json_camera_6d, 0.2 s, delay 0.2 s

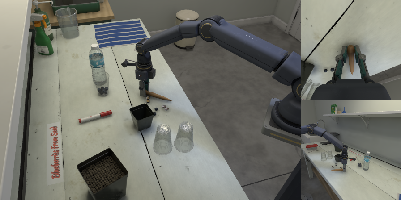R -27 -40 1171, 0 74 67, 41 -61 68, 21. Camera 771, 0 -74 -67
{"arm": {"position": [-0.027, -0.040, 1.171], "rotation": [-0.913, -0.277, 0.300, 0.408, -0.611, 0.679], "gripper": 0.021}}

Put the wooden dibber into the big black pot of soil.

{"arm": {"position": [-0.029, -0.057, 1.148], "rotation": [-0.916, -0.292, 0.274, 0.399, -0.612, 0.683], "gripper": 0.000}}
